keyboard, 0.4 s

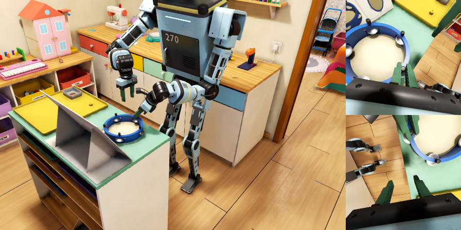R -229 724 1303, 0 100 -1, -63 0 -78, 54. L -171 768 1198, -62 77 15, 24 0 97, 11. Base. Camera 1608, 1 54 84, 100 -3 0

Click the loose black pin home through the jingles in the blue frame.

L> a1 z24
